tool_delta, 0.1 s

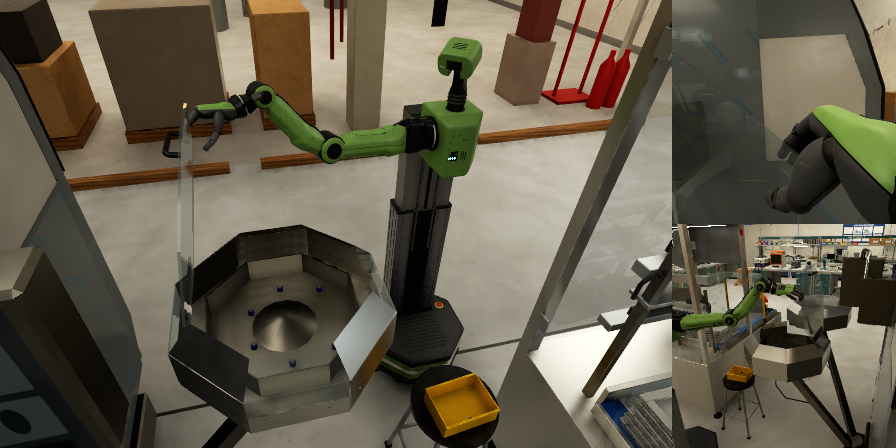R -369 506 1022, -34 67 -66, -90 -42 4, 38, tips 15 21 124, 21 74 126, 4 74 126, -12 74 121. Camera 2072, 0 61 79, 100 0 0

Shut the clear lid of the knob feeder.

R521457482504487490499t500500501i500500500m500500500r500500500
